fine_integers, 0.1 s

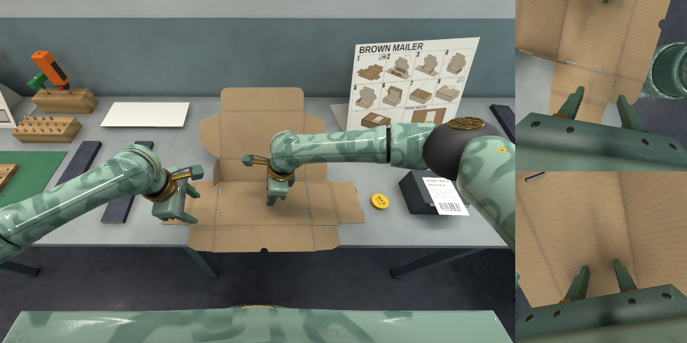R 448 -38 16, 0 14 -99, 100 -2 0, 43. L 377 167 76, 10 -27 -96, -99 -4 -9, 60. Base. Head 0 55. Camera 123 0 601, 57 0 -82, 0 -100 0
44791,-3828,1595,-21684,-21283,-1532,4341,37656,16697,7633,21388,-20855,4019,5960,0,0,0,-11,9609

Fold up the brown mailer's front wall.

44818,-3833,664,-21676,-21227,-1573,4352,34285,14081,6887,22353,-21915,3889,6460,2,3,1,-7,9607
